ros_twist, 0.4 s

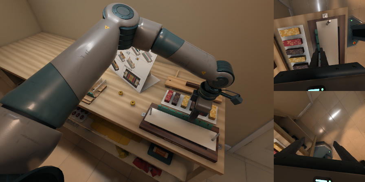R 430 -491 126, 0 0 -100, -87 -49 0, 128. L 505 -132 59, 0 3 -100, -98 18 0, 8. Base. Camera 130 20 562, 67 20 -71, 29 -96 0

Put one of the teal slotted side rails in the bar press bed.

right_twist: {linear: {x: 0.001, y: 0.000, z: 0.000}, angular: {x: 0.00, y: 0.00, z: 0.00}}
right_gripper: {position: 0.128}
left_twist: {linear: {x: 0.001, y: 0.001, z: 0.022}, angular: {x: 0.00, y: -0.02, z: 0.00}}
left_gripper: {position: 0.000}
cmd_vel: {linear: {x: 0.000, y: 0.000}, angular: {z: -0.002}}
